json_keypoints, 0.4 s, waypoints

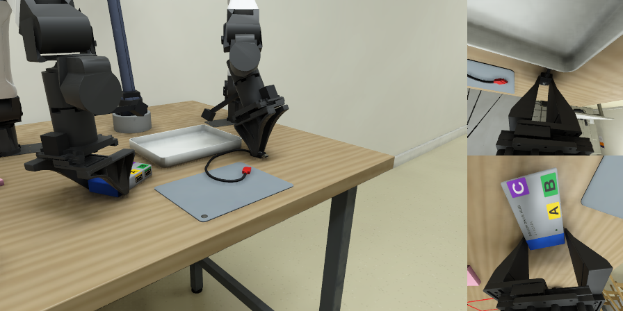R 378 -138 14, 3 3 -100, 77 63 4, 71. L 346 180 14, 45 16 -88, -33 95 1, 19. Camera 949 -218 263, -82 46 -34, 49 87 1
{"right": {"points": [374.8, -142.0, 133.6, 342.7, -166.8, 11.9, 413.0, -109.6, 15.5]}, "left": {"points": [292.7, 160.6, 119.5, 339.8, 198.1, 13.9, 352.4, 161.5, 13.7]}}

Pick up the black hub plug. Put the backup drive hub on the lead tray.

{"right": {"points": [379.0, -145.3, 134.7, 342.4, -165.1, 13.3, 413.2, -108.4, 16.7]}, "left": {"points": [292.5, 160.8, 119.5, 341.2, 193.6, 13.8, 350.6, 166.3, 13.7]}}
